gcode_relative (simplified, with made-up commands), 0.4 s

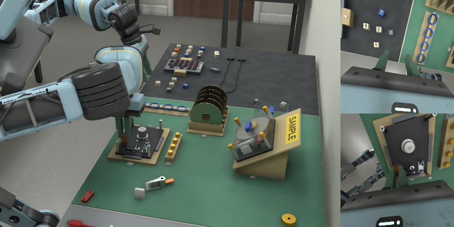R 407 57 48, 0 0 -100, 97 -25 0, 9. L 461 375 72, 34 -7 -94, -23 -97 -1, 44. Base. Camera 525 -1041 765, 1 86 -51, 100 -1 0

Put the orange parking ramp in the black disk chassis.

T1 G91 G1 X-0.4 Y0.0 Z-6.5 A0.0 B0.0 C0.0 S0.0
T2 G91 G1 X0.0 Y0.0 Z0.0 A0.0 B0.0 C0.0 S43.4
